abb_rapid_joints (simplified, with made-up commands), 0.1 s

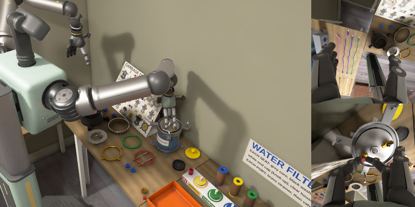R joints 111 42 -124 85 -72 16 -105, 590 -336 184, 0 -1 -100, -56 -83 1, 8, tips 0 -14 144, 23 84 143, 0 13 146, -23 79 144. L joints 140 40 -126 114 -75 33 -114, 477 236 348, 0 0 -100, 0 -100 0, 126, tips 0 76 145, 23 -74 147, 0 -74 147, -23 -74 147. Torso joints 774. Base. Camera -437 -1033 1201, 64 48 -60, 64 -76 7
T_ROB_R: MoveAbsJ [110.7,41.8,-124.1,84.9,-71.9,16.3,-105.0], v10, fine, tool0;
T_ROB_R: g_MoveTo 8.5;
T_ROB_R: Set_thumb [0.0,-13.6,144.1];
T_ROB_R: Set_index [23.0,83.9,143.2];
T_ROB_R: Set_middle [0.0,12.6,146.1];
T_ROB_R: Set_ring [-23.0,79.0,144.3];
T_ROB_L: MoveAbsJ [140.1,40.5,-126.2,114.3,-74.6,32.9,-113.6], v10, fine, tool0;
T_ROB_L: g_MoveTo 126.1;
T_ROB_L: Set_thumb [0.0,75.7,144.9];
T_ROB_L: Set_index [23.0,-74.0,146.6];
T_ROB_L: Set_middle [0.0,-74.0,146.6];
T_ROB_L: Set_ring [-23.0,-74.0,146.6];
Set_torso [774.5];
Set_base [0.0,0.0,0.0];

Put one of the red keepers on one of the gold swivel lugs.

T_ROB_R: MoveAbsJ [110.3,41.7,-124.2,84.9,-71.5,16.0,-104.9], v30, fine, tool0;
T_ROB_R: g_MoveTo 0.0;
T_ROB_R: Set_thumb [0.0,-4.1,140.5];
T_ROB_R: Set_index [23.0,88.4,140.1];
T_ROB_R: Set_middle [0.0,-2.2,139.1];
T_ROB_R: Set_ring [-23.0,78.7,144.5];
